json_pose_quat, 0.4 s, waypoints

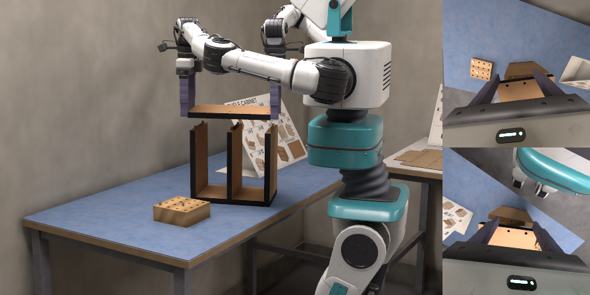R 273 -74 288, -1 -2 -100, -20 98 -2, 94. L 546 -17 290, 1 -1 -100, 20 -98 1, 94. Base. Camera -273 1875 605, 34 -92 -21, -94 -35 0
{"right": {"position": [0.273, -0.074, 0.288], "rotation": [0.008, 0.100, -0.995, 0.009], "gripper": 0.094}, "left": {"position": [0.546, -0.017, 0.290], "rotation": [0.006, 0.995, 0.099, 0.006], "gripper": 0.094}, "base": [0.000, 0.000, 0.000]}

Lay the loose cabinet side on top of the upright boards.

{"right": {"position": [0.279, -0.070, 0.283], "rotation": [-0.017, 0.076, -0.997, -0.002]}, "left": {"position": [0.522, -0.035, 0.284], "rotation": [0.005, 0.998, 0.057, -0.019]}}
